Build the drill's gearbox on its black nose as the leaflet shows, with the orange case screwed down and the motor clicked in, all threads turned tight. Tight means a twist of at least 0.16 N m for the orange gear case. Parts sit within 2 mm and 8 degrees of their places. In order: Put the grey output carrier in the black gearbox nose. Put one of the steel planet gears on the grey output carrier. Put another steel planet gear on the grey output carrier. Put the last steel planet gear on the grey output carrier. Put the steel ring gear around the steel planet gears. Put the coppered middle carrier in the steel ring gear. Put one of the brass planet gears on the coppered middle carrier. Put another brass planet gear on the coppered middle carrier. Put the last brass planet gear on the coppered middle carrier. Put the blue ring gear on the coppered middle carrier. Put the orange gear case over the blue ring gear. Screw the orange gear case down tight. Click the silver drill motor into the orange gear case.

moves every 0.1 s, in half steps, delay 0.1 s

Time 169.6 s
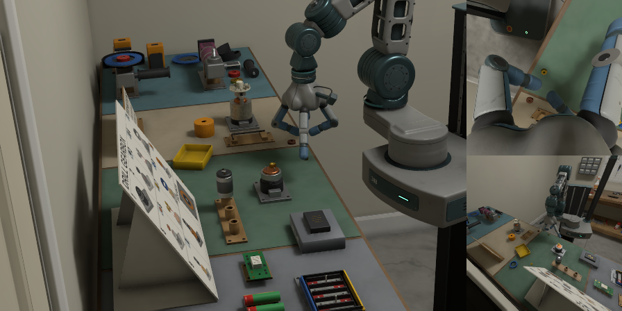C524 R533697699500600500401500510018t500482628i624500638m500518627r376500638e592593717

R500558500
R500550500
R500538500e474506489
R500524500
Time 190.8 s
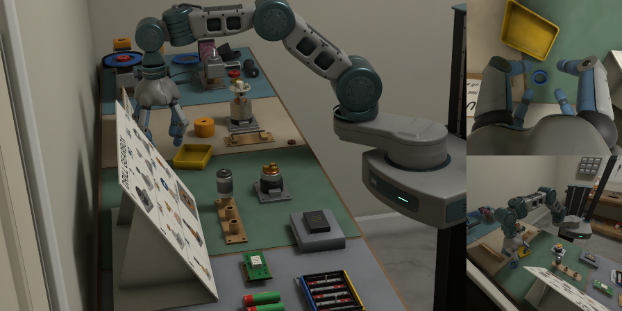C524 R442686692501600499446500416067t500458657i544500658m500544658r456500658e513617696

R468530499501508503500t500505499i492500498m500491498r508500498
R488528498t500498501i501500501m500501501r499500501
R499518497
R501508498i503500501r497500501
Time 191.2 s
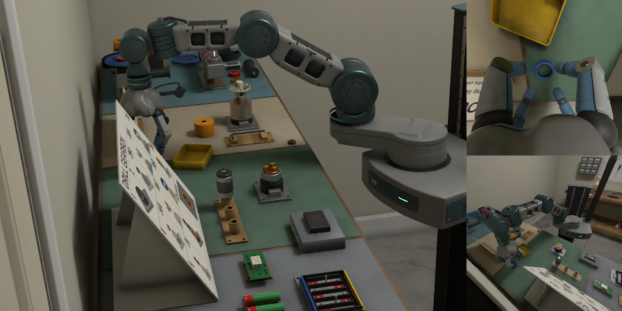C524 R434693693501600500441500419058t500461657i538500656m500538657r462500657e506624694

R500504500t500499500m500502500
hold
hold
hold
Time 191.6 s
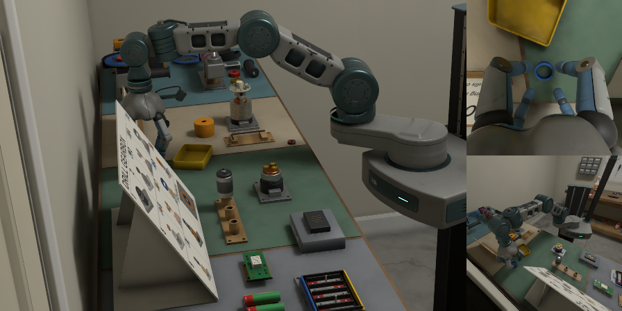C524 R434694693500600500441500419064t500459658i541500657m500542657r459500658e506624694

R500518500
R498536499
R498542499
R501538498
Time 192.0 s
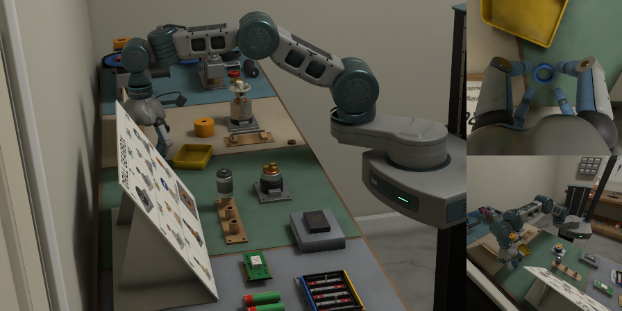C524 R434699693500600500441500419064t500459658i541500657m500542657r459500658e506625694

R500528500
R500518500
hold
R500502500
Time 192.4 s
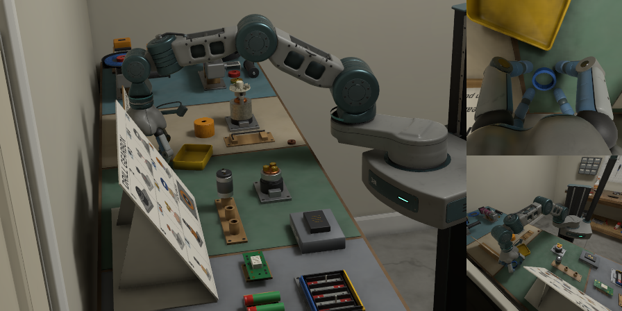C524 R434704693500600500441500419064t500459658i541500657m500542657r459500658e505627695

hold
R500500500
Rt500505500i495500500m500495500r505500500
hold
Rt500505500i495500500r505500500
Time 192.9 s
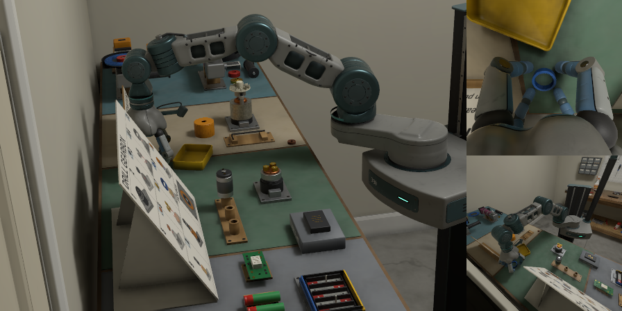C524 R434704693500600500441500419060t500461658i539500657m500540657r461500658e505627695

Rt500506500i495500500m500495500r505500500
Rt500505500i495500500m500495500r505500500
Rt500505500i495500500m500495500r505500500
Rt500505500i495500500m500495500r505500500
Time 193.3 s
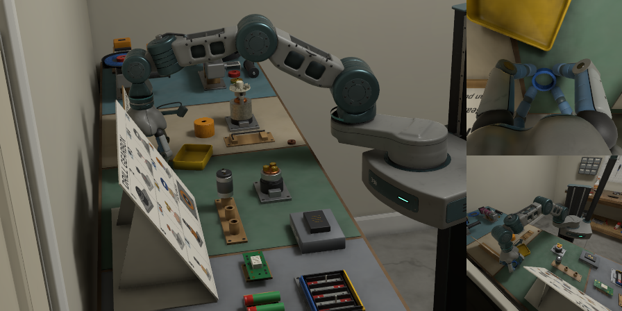C524 R434704693500600500441500419047t500468658i533500657m500534657r467500658e505627695

Rt500506500i495500500m500495500r505500500
Rt500502499i498500499m500498499r502500499
Rt500504498i493500497m500493497r507500497
Rt500507496i489500495m500488495r512500495
Rt500508496i487500495m500487495r513500495
R500498500t500508497i488500496
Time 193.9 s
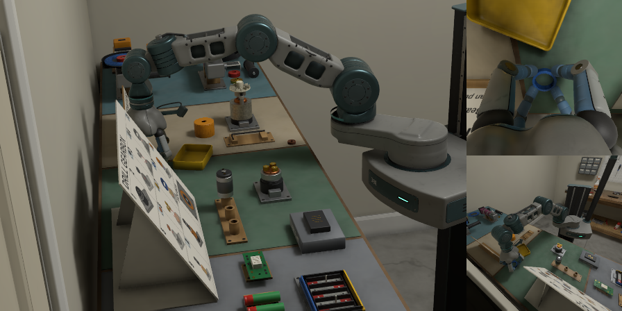C524 R434704693500600500441500419043t500470657i531500657m500532657r469500657e505627695

R501484498
R505466498
R521452490
R537444481
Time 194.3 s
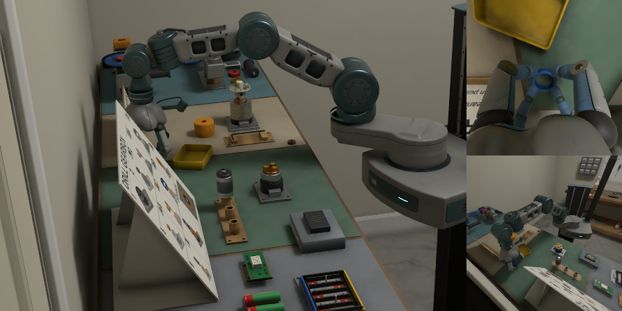C524 R434701693500600500441500419042t500470657i530500657m500532657r469500657e506625695

R558444470
R576452462e570442502
R586462457
R590468456
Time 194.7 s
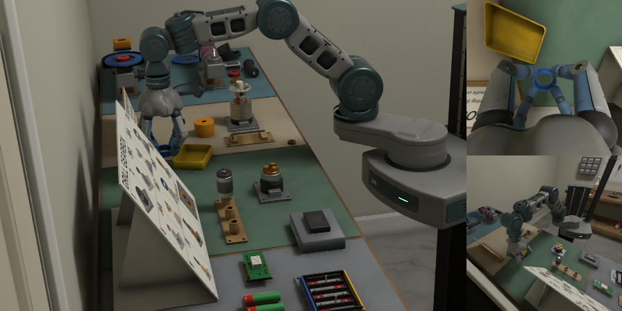C524 R448689686499600500441500419042t500470657i530500657m500532657r469500657e517614694

R589474454
R591478454
R591480454499502497500
R592480453
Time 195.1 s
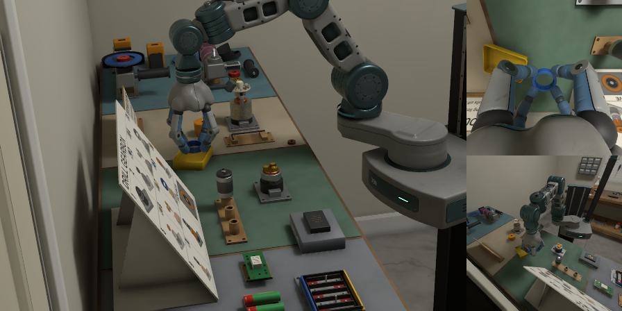C524 R467684676499600500441500419042t500470657i530500657m500532657r469500657e534603694

R592480453
R591480454
R591482454
R592484453
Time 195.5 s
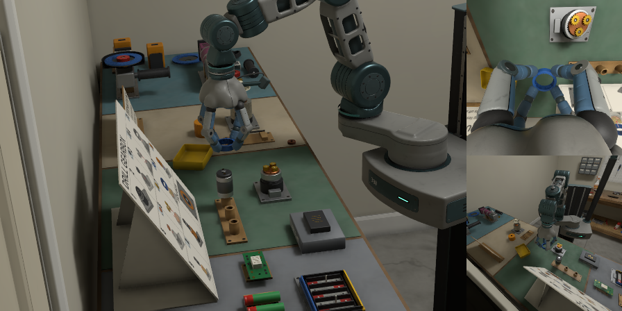C524 R487679667499600500440500420042t500470657i530500657m500531657r469500657e549597696

R587486453
R580490457
R565502466
R552512474
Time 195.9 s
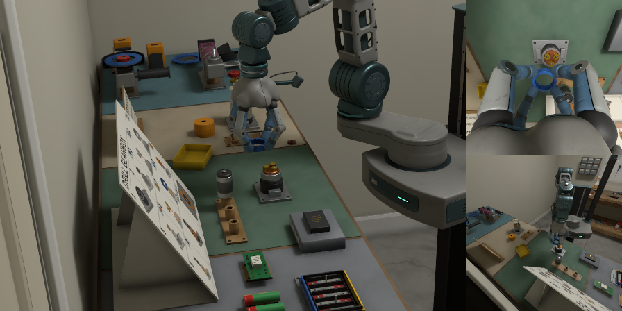C524 R504677658499600500440500420042t500470657i530500657m500531657r469500657e561594698

R530520483
R509524493
R500518500
R497508501
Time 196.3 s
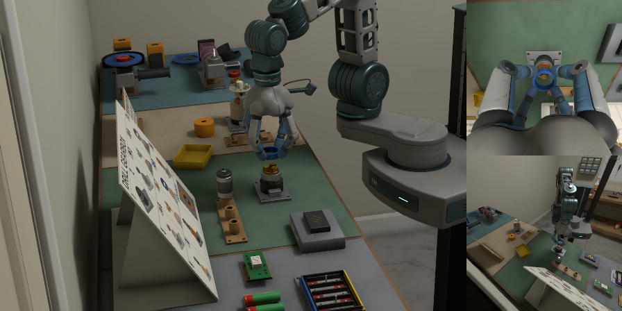C524 R510681655500600500440500420042t500470657i530500657m500531657r469500657e563594699

hold
R500502500
hold
hold
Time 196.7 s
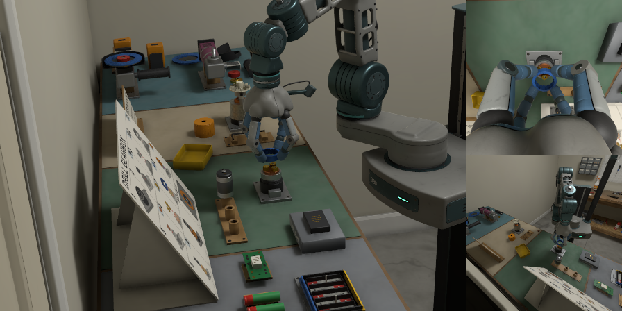C524 R510682655500600500440500420042t500470657i530500657m500531657r469500657e562594699

hold
R502512501
R504524501
R502526501
R500520500
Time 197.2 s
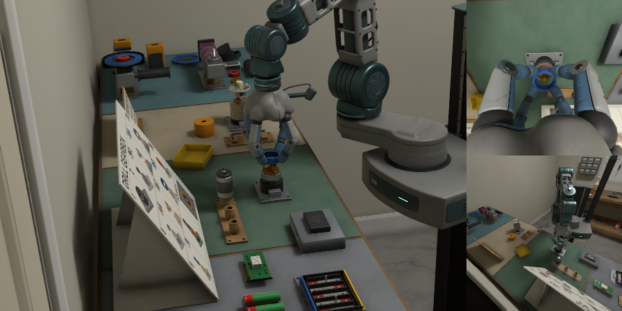C524 R510684656500600500440500420042t500470657i530500657m500531657r469500657e562594699

R500514500
R500510500
R500510500
R500510500
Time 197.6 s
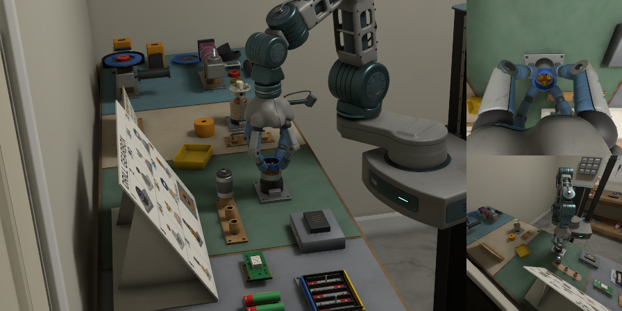C524 R510688656500600500440500420042t500470657i530500657m500531657r469500657e561594698

R500510500
R500510500
hold
R500502500
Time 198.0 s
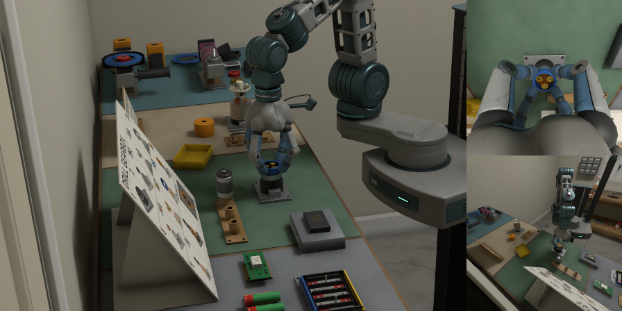C524 R510690656500600500440500420042t500470657i530500657m500531657r469500657e560594697

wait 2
Rt500503499i494500498m500494498r506500498
Rt500501500i499500500m500501500r499500500
Rt500498500i502500500m500502500r498500500
Rt500496500i504500500m500504500r496500500
Rt500489500i511500500m500510500r490500500
Rt500485500i515500500m500514500r486500500
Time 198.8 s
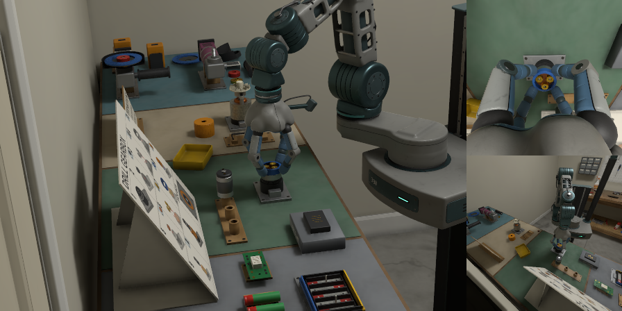C524 R510690656500600500440500420047t500468657i533500657m500534657r467500657e560594697

Rt500489500i511500500m500510500r489500500
Rr494500500
hold
hold
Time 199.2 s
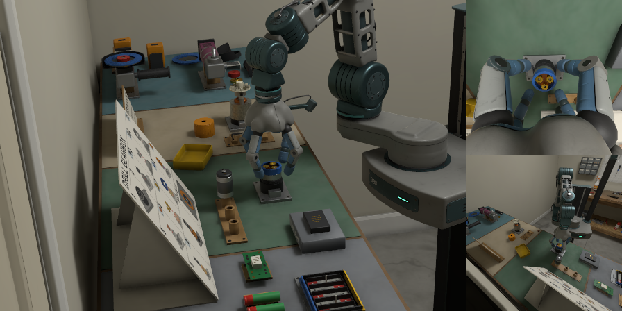C524 R510691656500600500440500420072t500454657i546500657m500546657r454500658e560594697

R499492502500502500500
R498476506500504500500
R490468522500510500500
R479470546500518500500
R468474569500524500500
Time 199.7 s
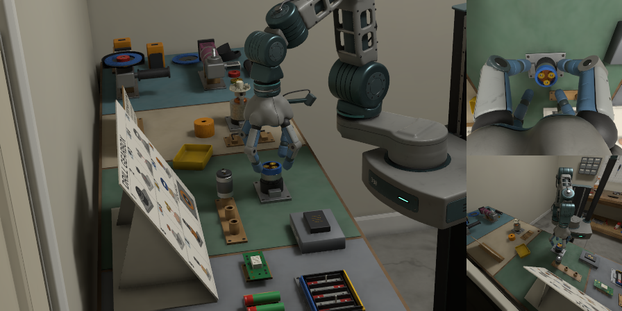C524 R509686658500600500437500422073t500454657i546500657m500546657r454500658e562594699

R462480586500530500500
R458486593500532500500e502504524
R457490595502532501500e494504523
R458492598502532501500
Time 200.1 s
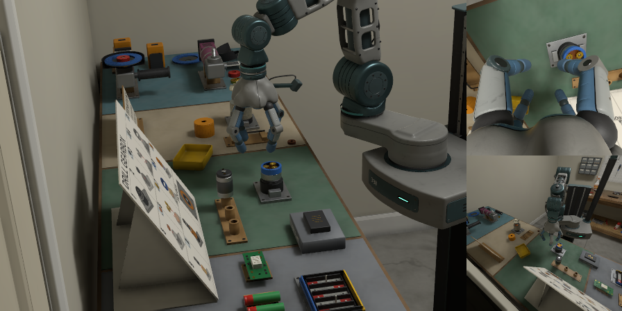C524 R501682674500600499422500437073t500454657i546500657m500546657r454500658e563594703

R457492595500532500500
R455494594500532500500
R457492595502532501500
R457492595502532501500
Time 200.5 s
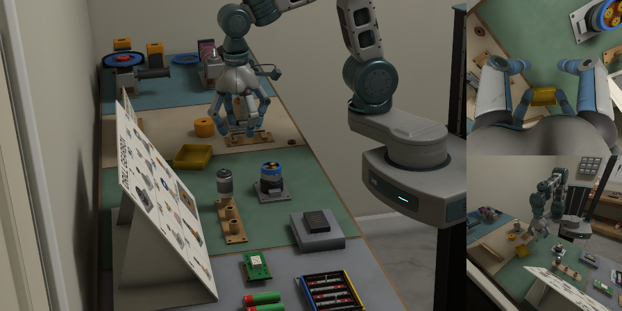C524 R493680692501600499411500454073t500454657i546500657m500546657r454500658e560595707

R457494595502532501500
R456496597501532503500
R457494595501532503500
R459496596502532501500
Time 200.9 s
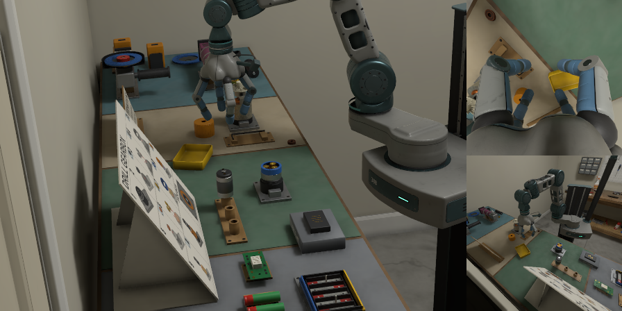C524 R482679716500600499402500479073t500454657i546500657m500546657r454500658e552597712

R457500595502532501500
R458506591502532501500e452532538
R460512586502530501500e454536539
R467522573501526503500e459532532
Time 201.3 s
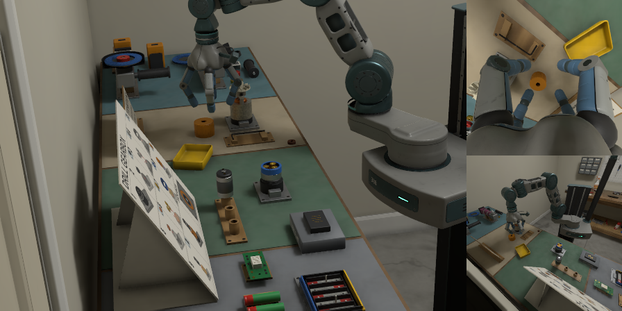C524 R473679736501600500400501503073t500454657i546500657m500546657r454500658e542603718

R475536551499520502500
R485540529502512501500
R494534511502506501500
R498524499
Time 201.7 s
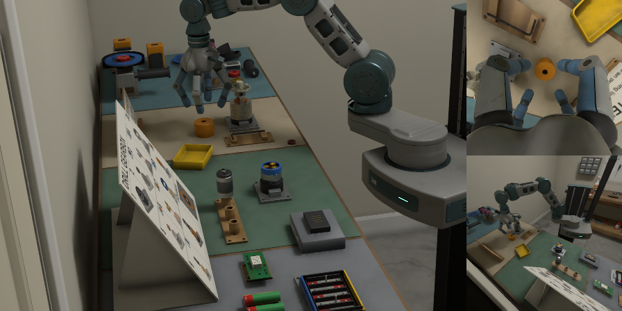C524 R468685748500600500402501519073t500454657i546500657m500546657r454500658e535609724

R501512498
R500504500
R500502500
hold
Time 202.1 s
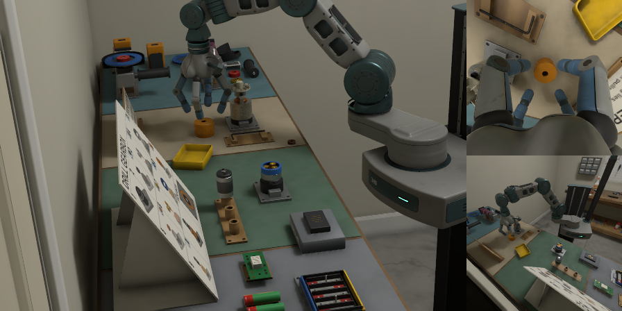C524 R467689748500600500402500519073t500454657i546500657m500546657r454500658e534609724

hold
hold
R498514499
R496528501
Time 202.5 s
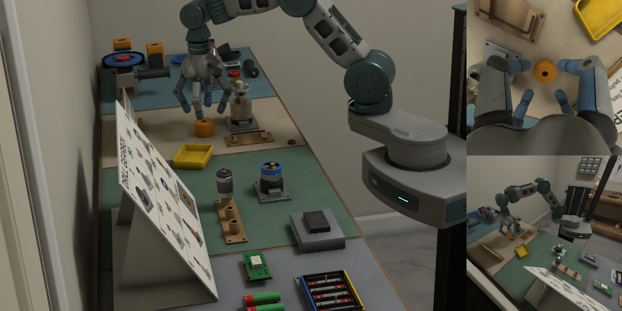C524 R467689748500600500402500519073t500454657i546500657m500546657r454500658e534609724

R496538501
R498540499
R500536500
R500530500
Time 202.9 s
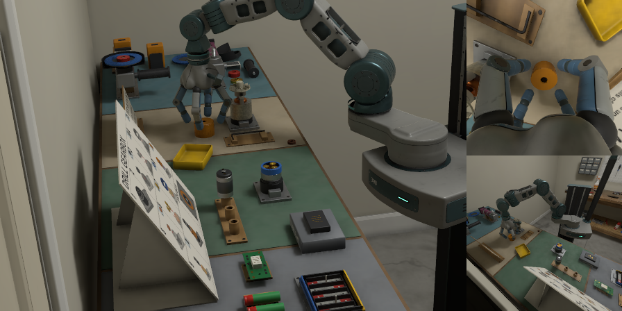C524 R467697748500600500402500519073t500454657i546500657m500546657r454500658e532611725

R500520500
R500512500
R502506501
hold
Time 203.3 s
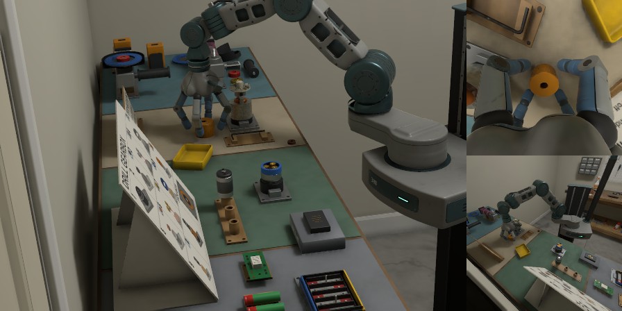C524 R467701748500600500402500519073t500454657i546500657m500546657r454500658e531612725

hold
hold
Rt500505500i495500500m500495500r505500500
hold
Ri495500500r505500500
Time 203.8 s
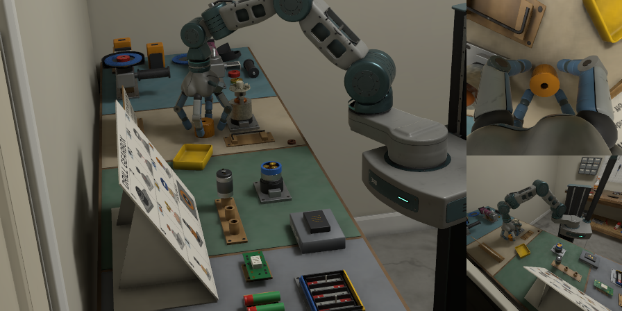C524 R467701748500600500402500519068t500456657i544500657m500544657r456500658e531612725

Rt500505500i495500500m500496500r505500500
Rt500505500i495500500m500496500r505500500
Ri495500500m500496500r505500500
Rt500505500i495500500m500496500r505500500
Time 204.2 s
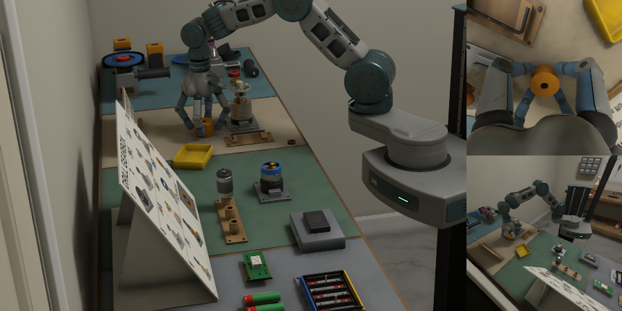C524 R467701748500600500402500519057t500463657i538500657m500539657r462500657e531612725

Rt500504500i495500500m500496500r505500500
Rt500505500i495500500m500496500r505500500
Rt500501499i497500499m500497499r503500499
Rt500505498i490500496m500491497r510500496
Rt500509496i484500493m500484494r516500493
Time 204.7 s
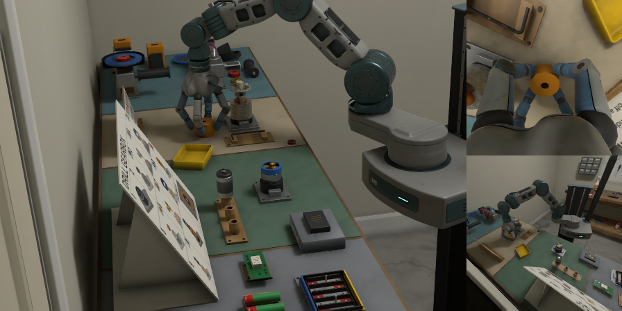C524 R467701748500600500402500519052t500466657i535500658m500536657r465500658e531612725

R501490498500498500500t500511496i483500493m500483494r518500493
R501474498500496500500
R505458487500488500500
R514446467500476500500t500509497
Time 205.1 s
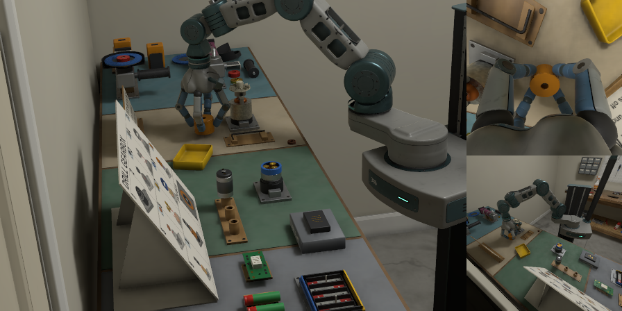C524 R467698748500600500401500517049t500467656i534500657m500535657r466500657e532611725

R524444445500468500500
R532452431500466500500
R537464422500464500500
R538472418499462497500e548474473
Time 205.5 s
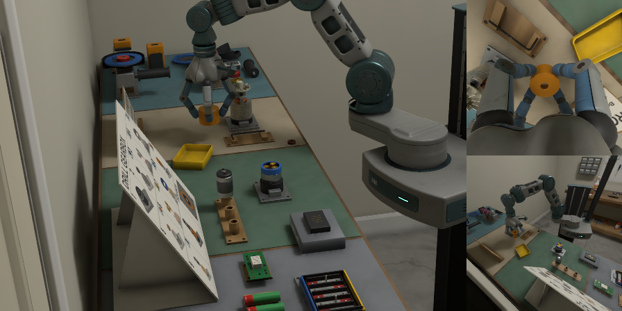C524 R472687736499600500400499494049t500467656i534500657m500535657r466500657e539605720

R539476416499462497500e545480476
R537482416498464499500
R538484414500464500500
R538486412500462500500
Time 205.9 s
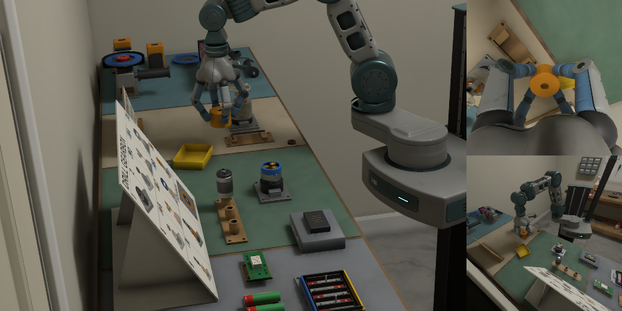C524 R481683718499600500406499467049t500467656i534500657m500535657r466500657e550599714

R538486412499462497500
R538486414499464497500
R537486416498464499500
R540486414498464499500
